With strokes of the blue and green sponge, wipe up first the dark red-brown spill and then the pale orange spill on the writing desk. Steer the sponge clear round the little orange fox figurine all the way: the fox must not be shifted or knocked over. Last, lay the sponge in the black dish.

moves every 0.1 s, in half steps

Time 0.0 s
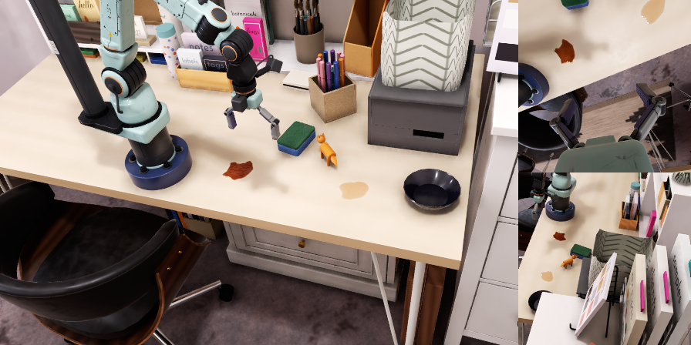C543 R475655444500600500587500451092e426567473

hold
R504508511505502497500
R509520527512502493490
R517540553521504488500
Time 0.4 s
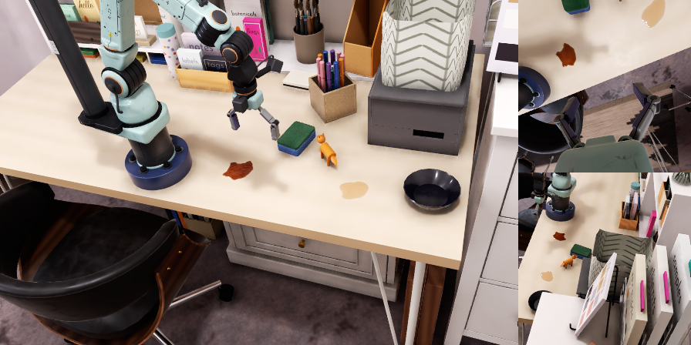C543 R476656446501600502587500450085e427567472

R524556578531506482500
R530570596538508478500
R533576606542508473500
R532578608544508472500
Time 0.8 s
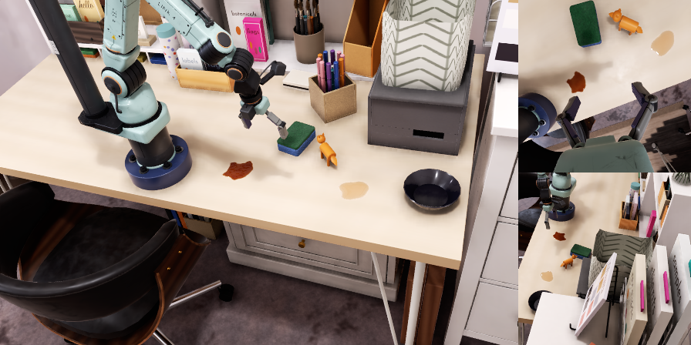C543 R481667461514597522585500447082e431569469

R533578610543510471500
R534580607543510471500
R535584602543510471500
R531582586540508473500
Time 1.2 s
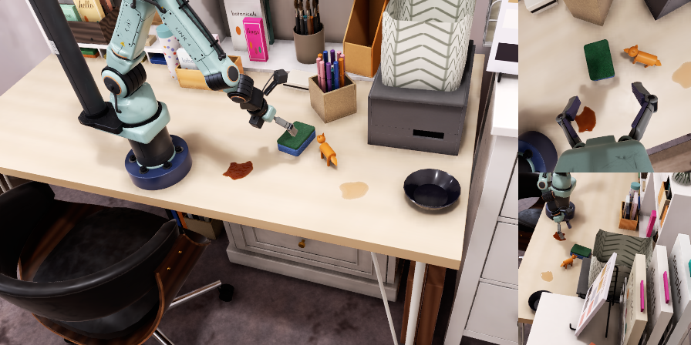C543 R486680477529586542582500443082e440576463

R525574564533506477500e568580438
R517554538522506483500
R509532520
hold
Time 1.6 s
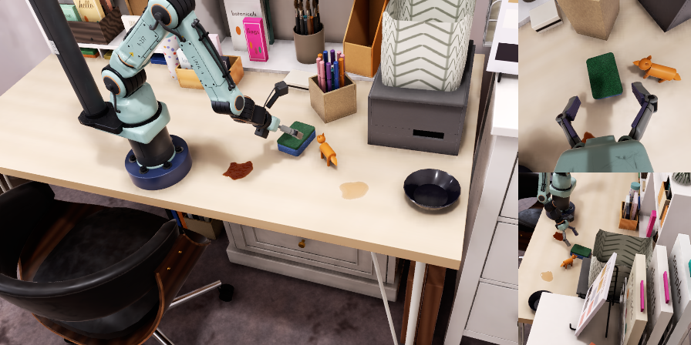C543 R488688484538577551581500441082e449587455

hold
R501502502
hold
hold
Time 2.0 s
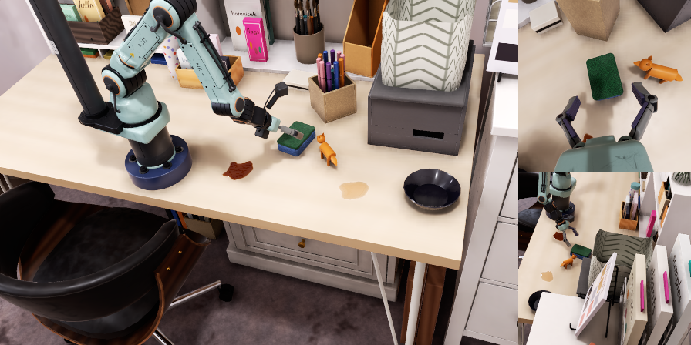C543 R489689484538577552581500441082e450587455

hold
R504518507
R510536513500498500500
R515556522
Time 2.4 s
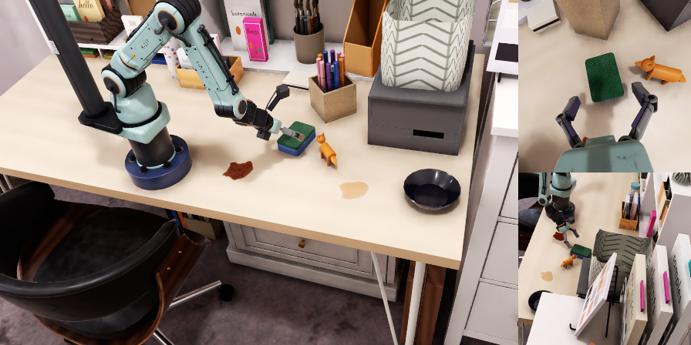C543 R489692485538577552581500441082e451589454

R518566527
R517564525
R514552520
R509534511
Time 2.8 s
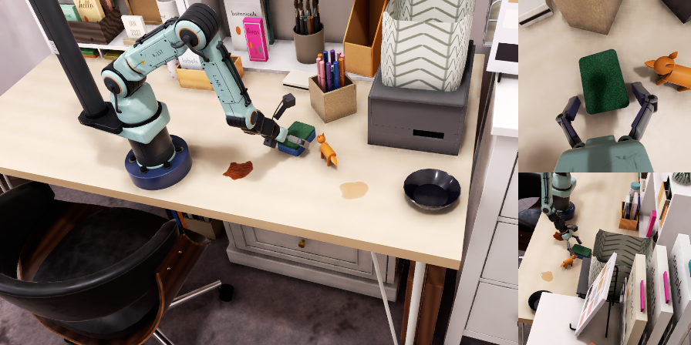C543 R492700489538577552581500441082e458598454

hold
hold
R500502500500500500467
hold
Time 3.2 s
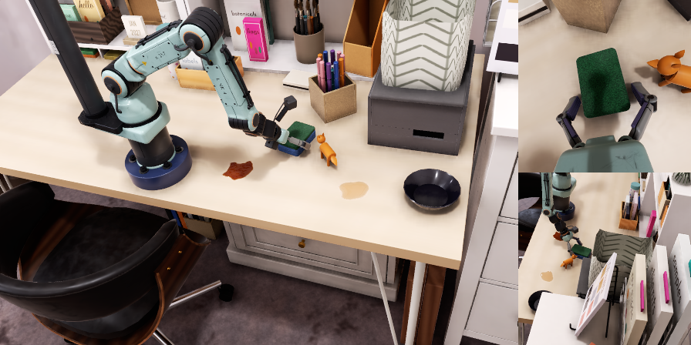C543 R492702489538577552581500441081e460600454

hold
R500500500
hold
hold
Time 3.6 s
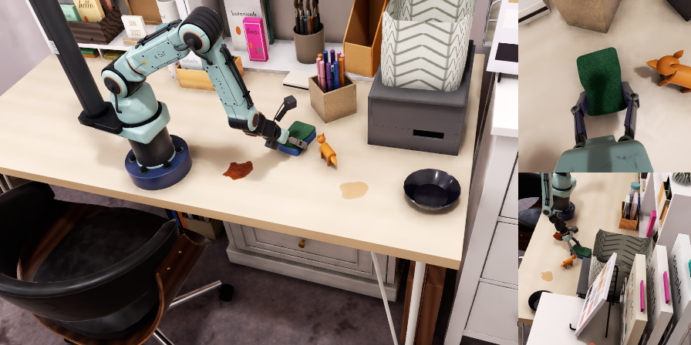C543 R492702489538577552581500441051e460600454

R501500502
R500486500500500500497
R500470500
R500456500
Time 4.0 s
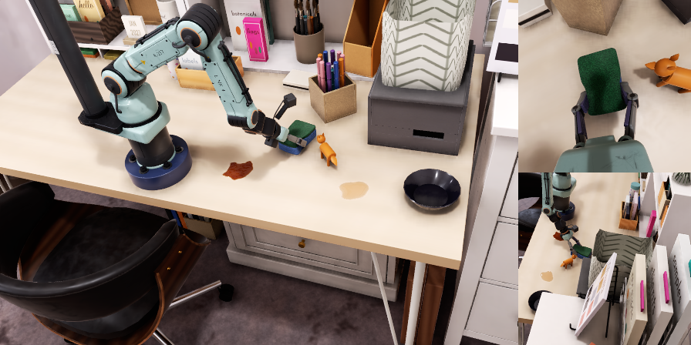C543 R492700489538577552581500441050e459598455

R500448500
R500460500
hold
hold
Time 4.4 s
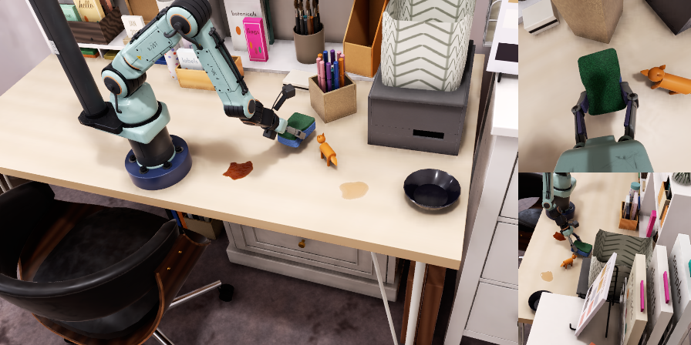C543 R492694489538577552581500441049e455592456

R500496500
hold
hold
R481502490500498500500
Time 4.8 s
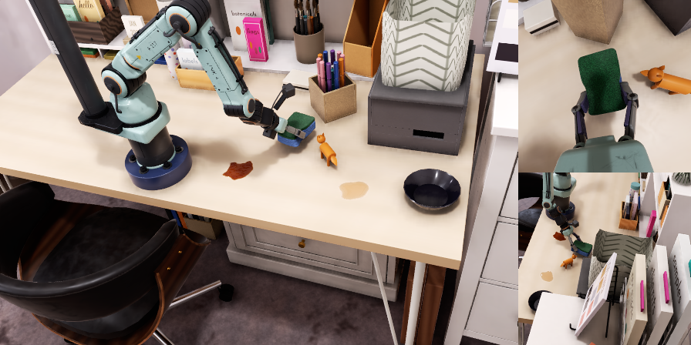C543 R492694489538577552581500442049e455592457

R462504478500494500500
R448506458500488500500
R446506441500486500500
R454508420500482500500
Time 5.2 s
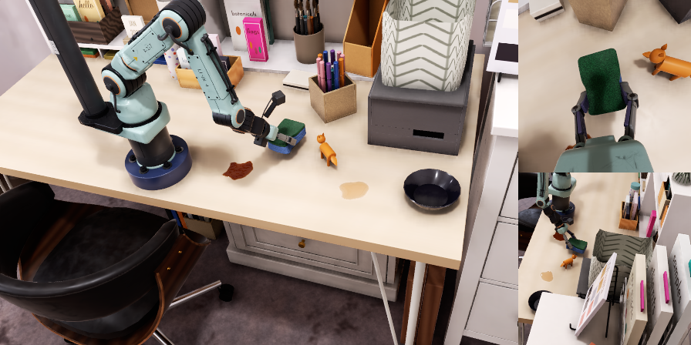C543 R485695483535577554584500446049e453592453

R461512407501482502500
R465520414500482500500
R459530433500484500500e485530451
R451538459500488500500
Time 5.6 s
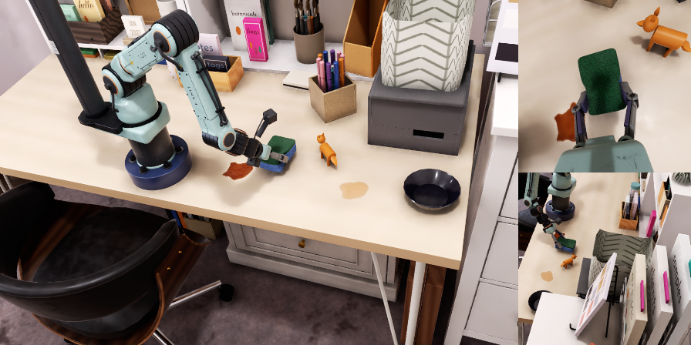C543 R479698470530577557589500454049e450595445

R443542477500490500500
R431532492
R418520498
R410508501
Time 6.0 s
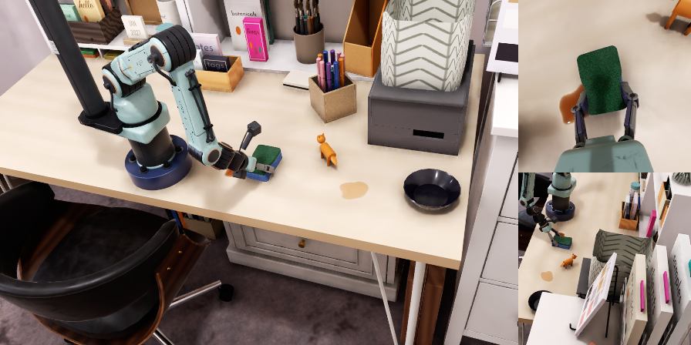C543 R468702468528576558590499457050e448599440

R406504501
R414502503
R426502503
R444502511
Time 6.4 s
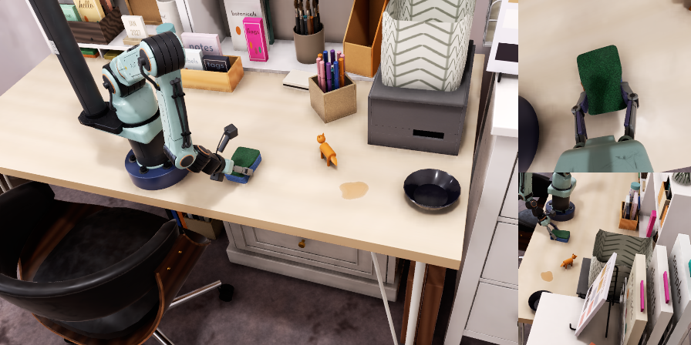C543 R456702469528576558590499457050e444599436

R460502518
R489502518
R520502511
R549502504
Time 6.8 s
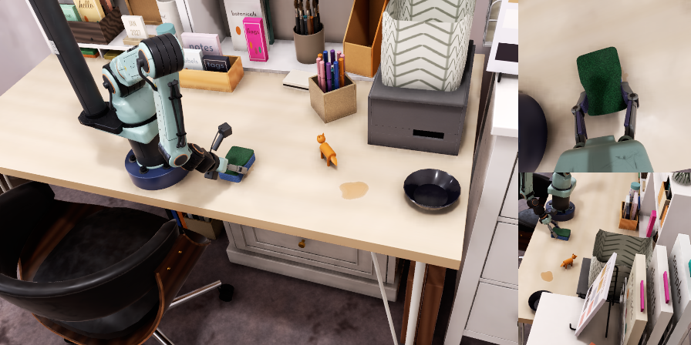C543 R453702471528576558590500457050e444599435

R570502501
R581500500
R585498500
R580488498
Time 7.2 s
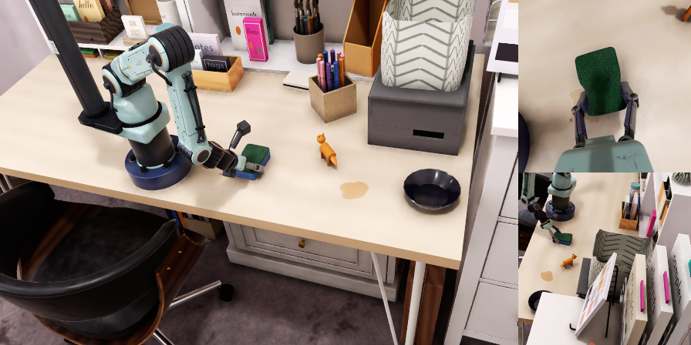C543 R465702471527576558591500458050e448599439

R569474500
R553460500
R535454501
R521464500
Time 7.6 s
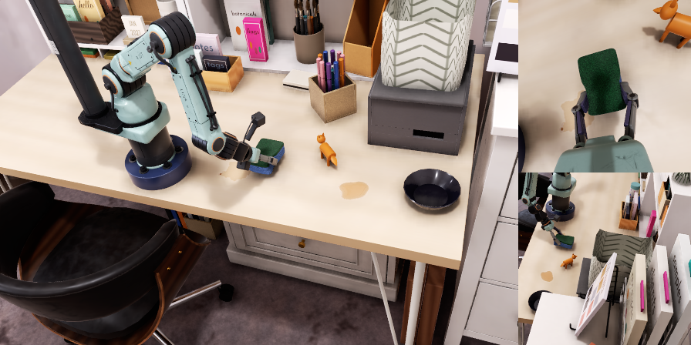C543 R473697471527577558591500457049e449595444

R510478501
hold
hold
hold
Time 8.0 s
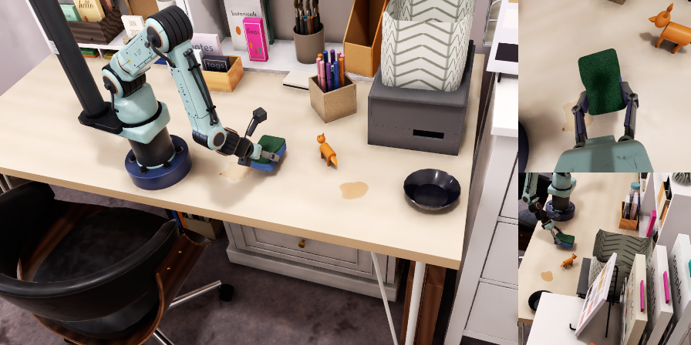C543 R474695471528577558590500457049e448593445

hold
R507500484500508500500e491502489
R516500468500518500500
R528502445500530500500
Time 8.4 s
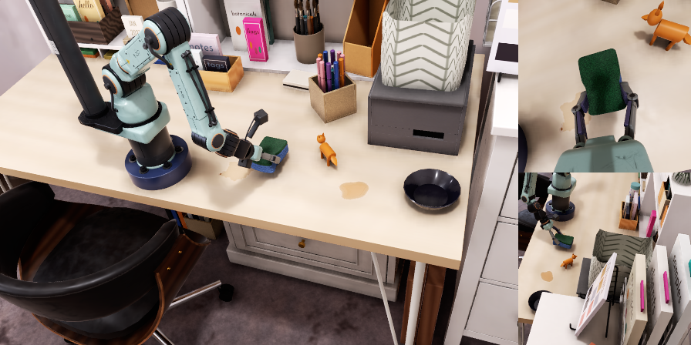C543 R476695468530577557588500453049e447593444

R537502428500538500500
R542502416500544500500
R546502411500546500500
R546502411500548500500
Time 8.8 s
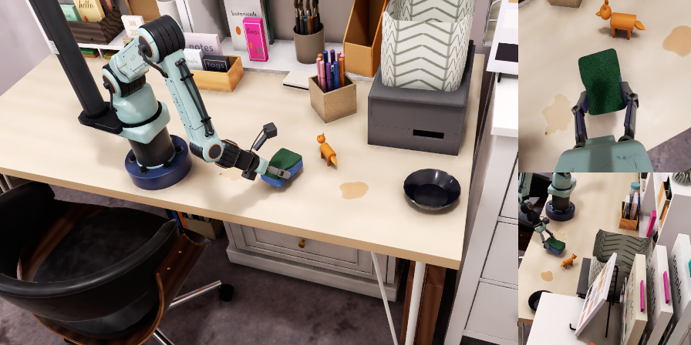C543 R482695456542577548575500434049e445594440

R546502411500548500500
R548504410500550500500
R549510417500548500500
R549520433500544500500
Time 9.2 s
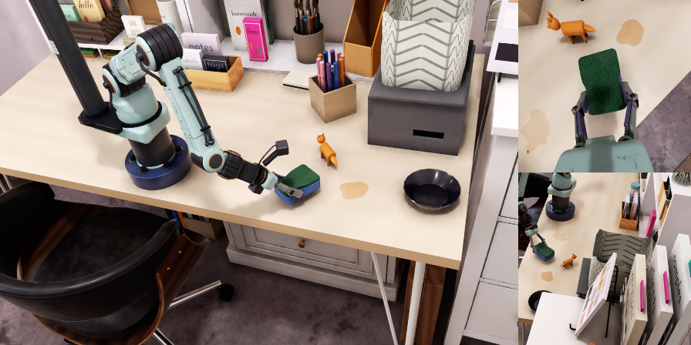C543 R490696442553577536556501417049e443597437

R549528453499538498500
R551534476499528498500
R554534494499520498500
R566526510
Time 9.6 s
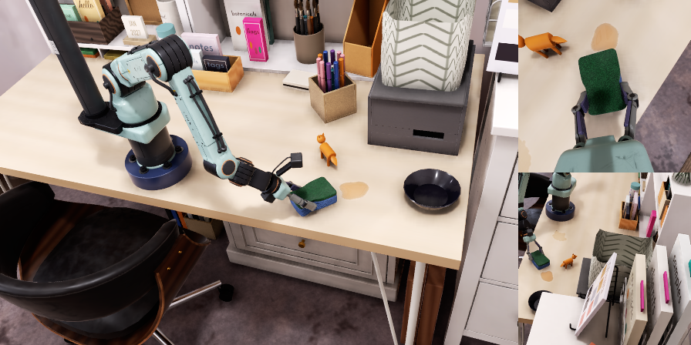C543 R498701438558576527542500409050e446601436

R578514520500506500500
R588506525e535522521
R592504528
R584502526
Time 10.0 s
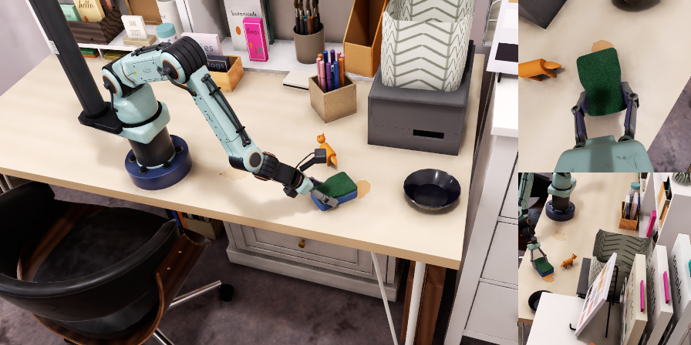C543 R511702441559576526541500409050e452605439

R572502521
R559502506
R542502492
R513502483
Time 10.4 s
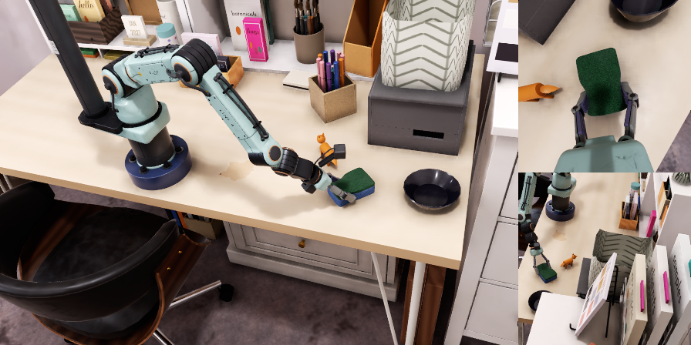C543 R519702443559576526541500409050e456608441

R482502480
R453502479
R432502474
R421502474
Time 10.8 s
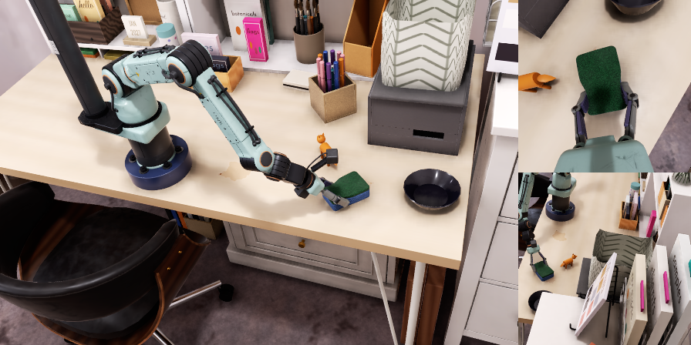C543 R514702439559576526541500409050e454607439

R417500476
R423490478
R434476482
R450462485
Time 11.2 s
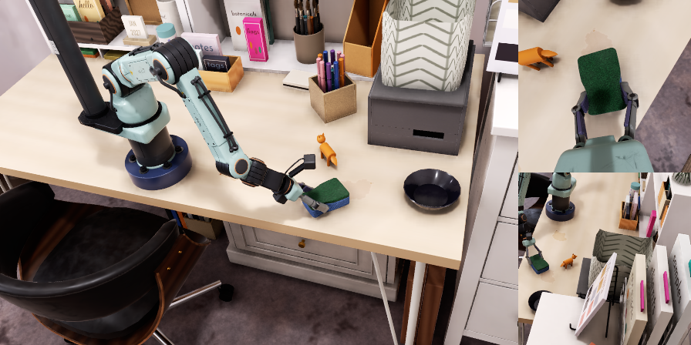C543 R502700436559576526540500409049e449603437

R465454492
R481464495
hold
hold
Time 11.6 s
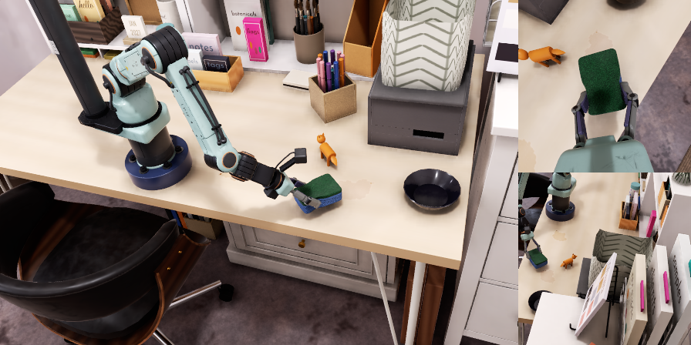C543 R499695435559576526541500409049e445598437

hold
hold
R483500507500492500500
R466500517500484500500
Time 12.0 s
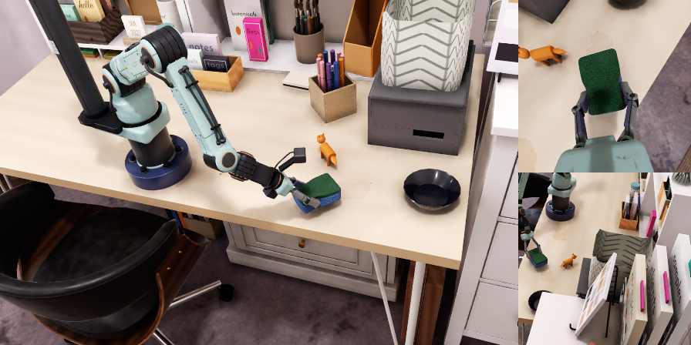C543 R498695435558577527542500409049e445598437

R438500529500472500500
R420500537500462500500e475490489
R408502544500456500500e472488488
R402502547500454500500
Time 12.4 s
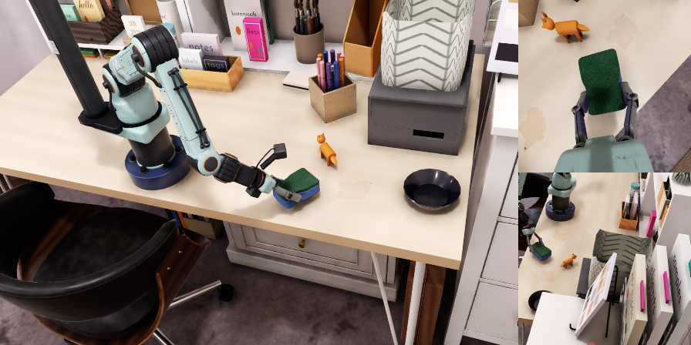C543 R486695441552577538559500419049e442596436

R399502549500452500500
R399502549500452500500
R399504549500452500500
R401508548501452502500
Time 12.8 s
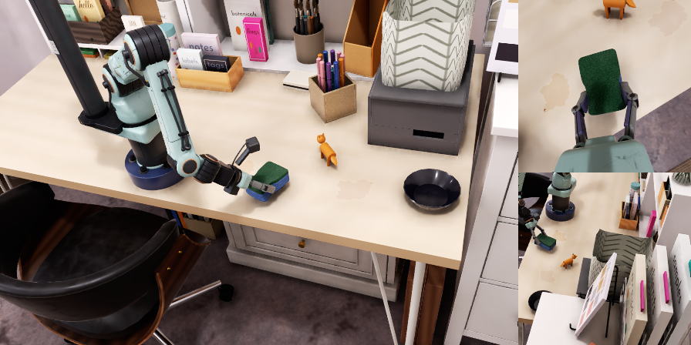C543 R470696448541577549577499437049e439595435

R406518545501454502500
R416530542501458502500
R427536537500468500500
R437536534500480500500
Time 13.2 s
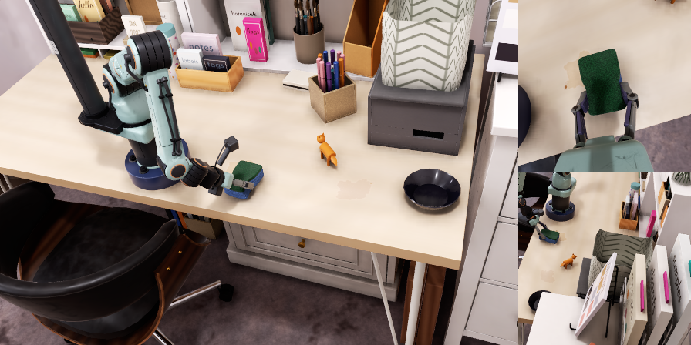C543 R457700455529577557589500454049e440597434

R438526536
R433516541
R431506544501498502500
R436504546
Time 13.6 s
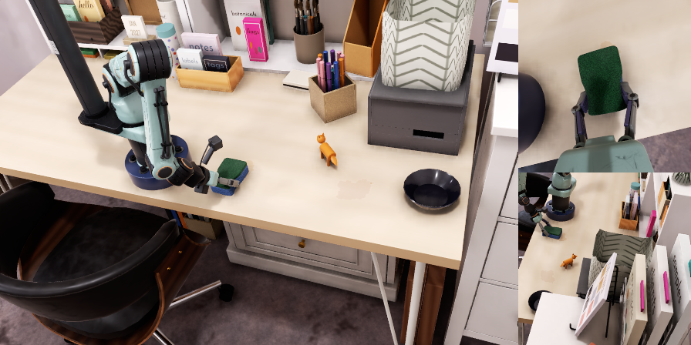C543 R447702461528577558590500457050e439599432

R457502546
R484502537
R519502521
R547500501500500500500e515496514
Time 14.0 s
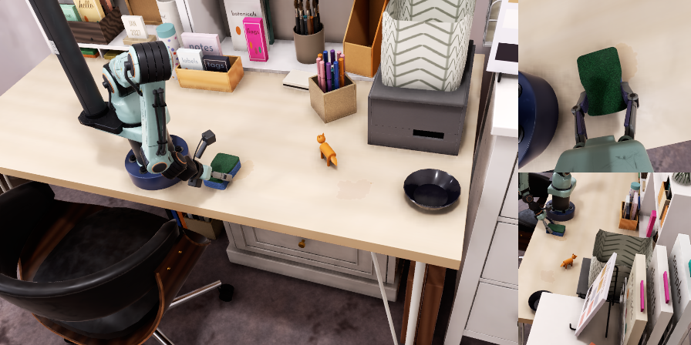C543 R445702466527577558590500457050e439600432

R568494482e514488520
R579484469
R585472460500506500500
R584462458500512500500
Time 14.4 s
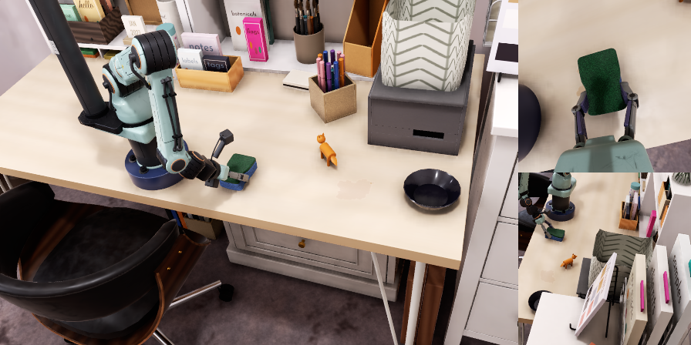C543 R455701462527577558590500457049e441597435

R573462463500516500500
R558468469500518500500
R536480479
R519490489
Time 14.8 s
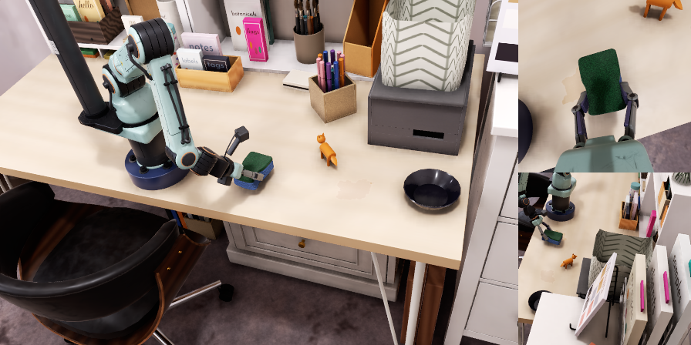C543 R465695457532577555586500449049e441593438

R507496496500504500500
hold
hold
hold
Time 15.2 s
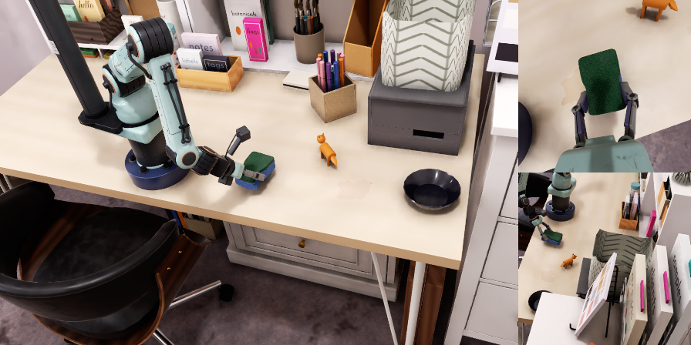C543 R466695456533577555586500448049e441593438

R523500487499508498500
R547500473499518498500
R580502451500530500500
R603502434500540500500
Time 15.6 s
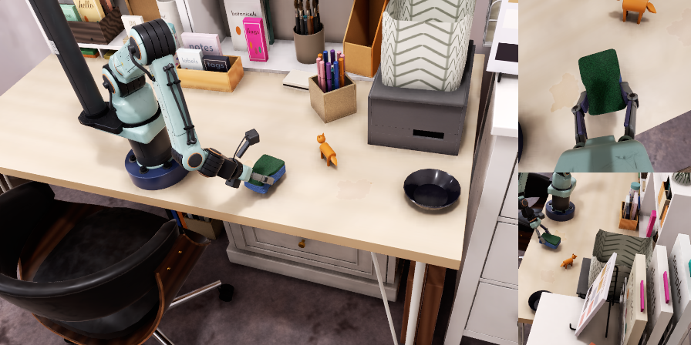C543 R473695452538577551580500440049e441594438

R615502420500546500500
R620500415500548500500
R620500424502546499500
R623504441501544497500e522532494
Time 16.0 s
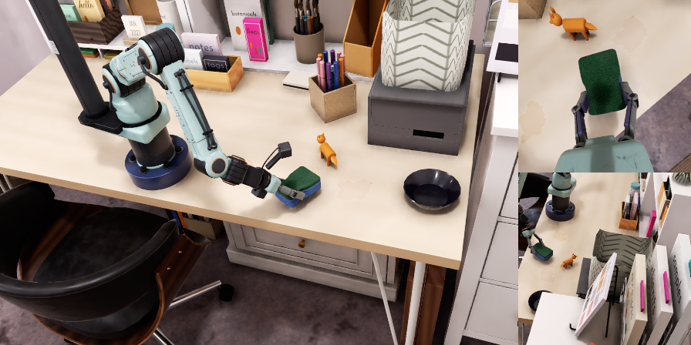C543 R492696440549577541563501422049e444598436

R625516465499542498500
R625526488499540498500
R611536505500532500500
R592540516500522500500
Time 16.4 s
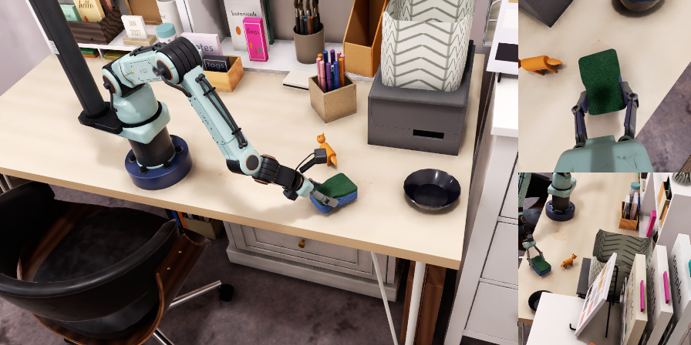C543 R508699437556577531548500412049e450604437

R579530521
R575518526
R574508529
R573502530
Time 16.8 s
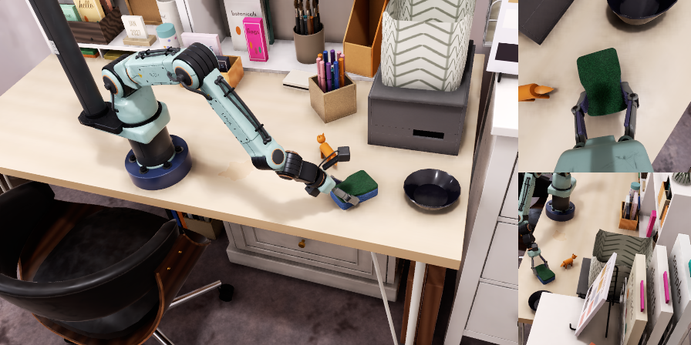C543 R522702441558577528543500410050e456610440

R558492524
R542480517
R527464510
R515454505
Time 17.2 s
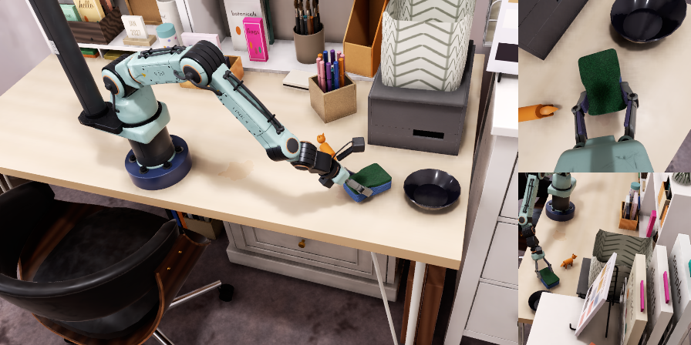C543 R529699444558577528543500410049e459611443

R508460502
hold
hold
hold
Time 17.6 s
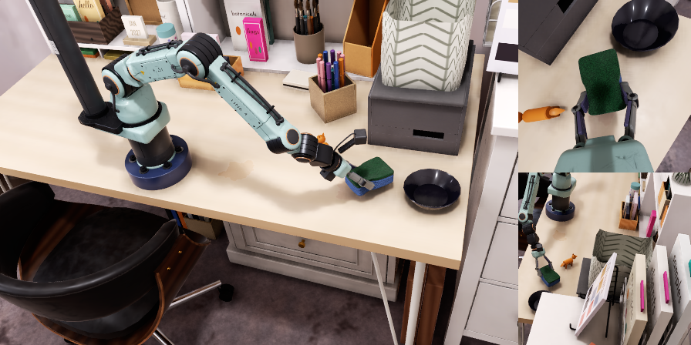C543 R529695444558577528543500410049e458607444

hold
hold
R508480498500508500500
R518458494500516500500
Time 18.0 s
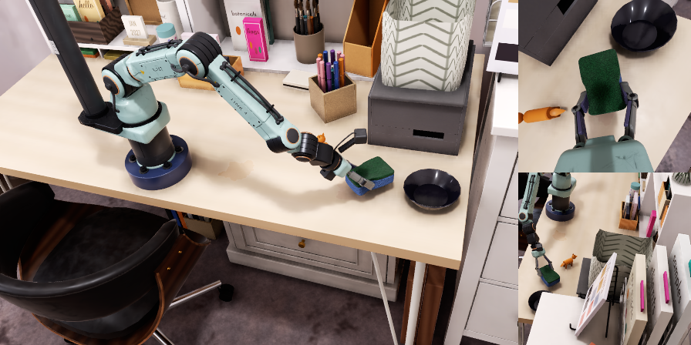C543 R530694444558577527542500409049e458607445

R541432490500528500500
R564420486500536500500
R588434480500544500500
R605462474499546498500
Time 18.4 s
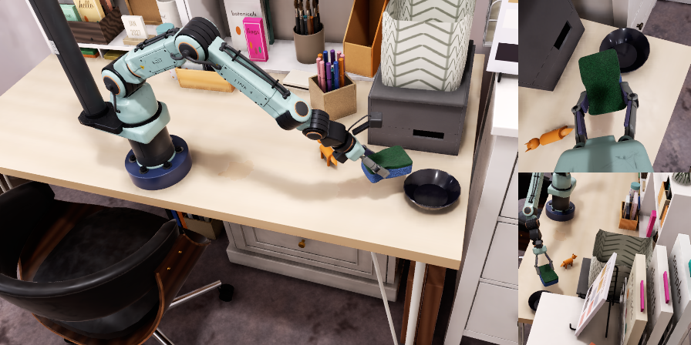C543 R540683441562577515524500403049e458602449

R614498469500548500500
R615524466499546498500
R597540472502540499500
R573546479499530498500
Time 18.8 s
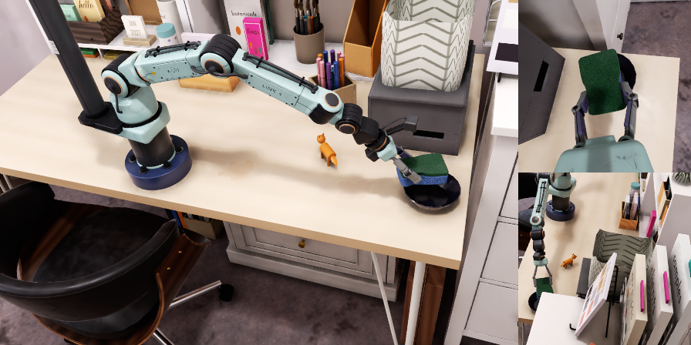C543 R557686437564577501501500400049e466614453

R544546488500520500500
R522544494
R508542498
R503536498
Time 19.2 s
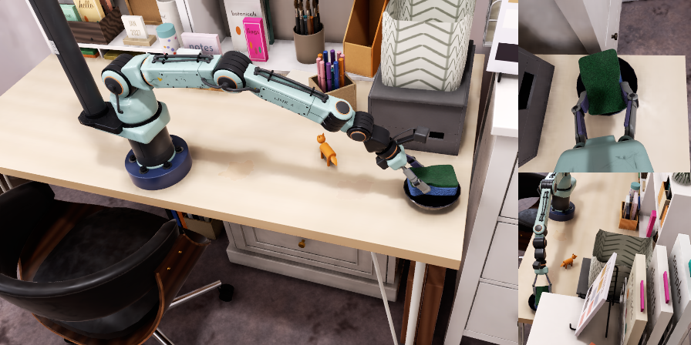C543 R561693436564577496494500400049e470625455

R502526499
hold
hold
hold
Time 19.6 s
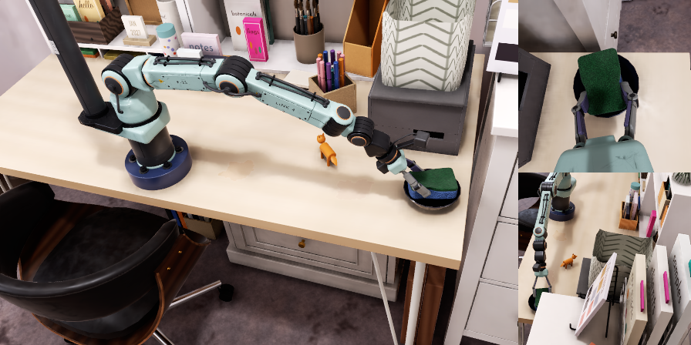C543 R561695436564577496494500400050e470627455

hold
R498502501500500500540
R498502501500500500540
R500500500500500500540
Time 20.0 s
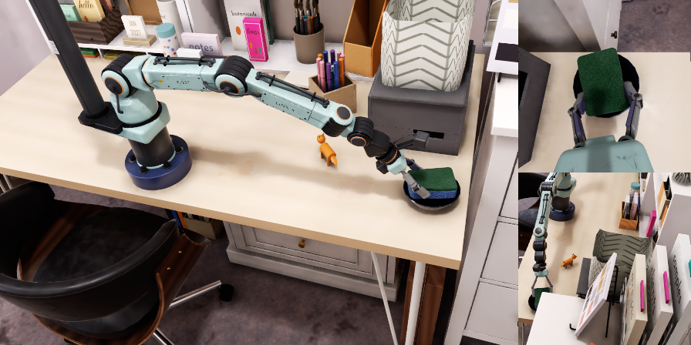C543 R561696436564577496494500400065e470627455

R500500500500500500534
hold
hold
R500496500
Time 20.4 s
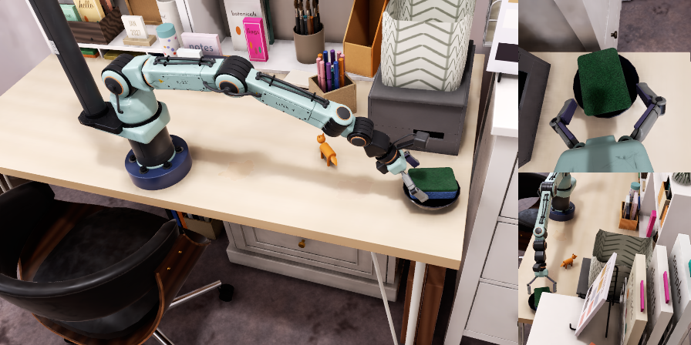C543 R561695436564577496494500400092e470627455

R496476500
R491450501
R473418502
R455396503e460380491
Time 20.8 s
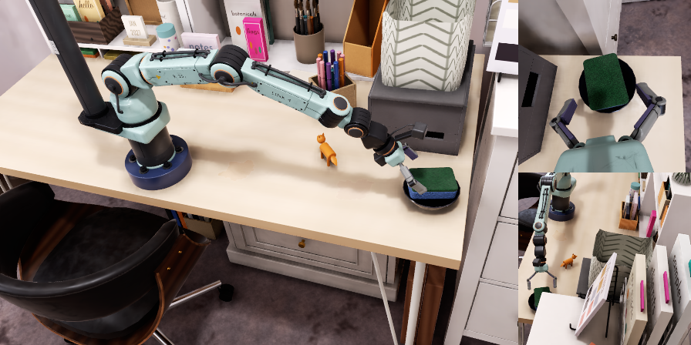C543 R559688436564577496494500400092e469621455

R444398502
R445414504
R460446502
hold
